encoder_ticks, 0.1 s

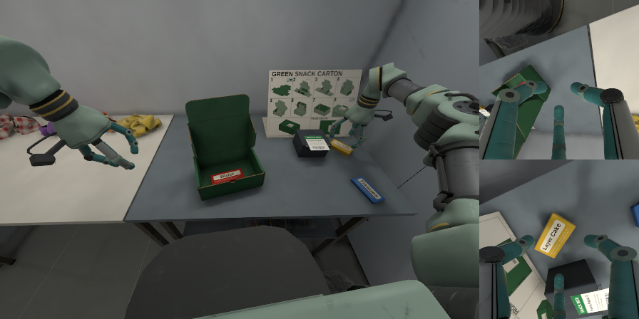R joints 97 49 -104 42 -114 106 16, 578 -538 875, 0 0 -100, -55 84 0, 88, tips 0 -52 146, 45 26 147, -45 26 146. L joints 93 57 -66 114 -116 122 113, 436 246 1001, 7 -25 -97, -8 96 -25, 44, tips 0 29 146, 27 -15 147, -26 -15 146. Torso joints 268. Base. Head -8 46. Camera 105 -11 1304, 68 -10 -72, -14 -99 0
3155,2602,867,2525,746,3258,2226,88,0,-52,146,45,26,147,-45,26,146,3106,2696,1294,3340,731,3440,3339,44,0,29,146,27,-15,147,-26,-15,146,268,0,0,2048,1958,2572

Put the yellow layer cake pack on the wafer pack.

3092,2608,894,2536,762,3194,2263,89,0,-52,146,46,26,147,-46,26,146,3105,2696,1294,3340,731,3440,3339,44,0,30,146,26,-15,147,-26,-16,147,268,0,0,2048,1958,2572
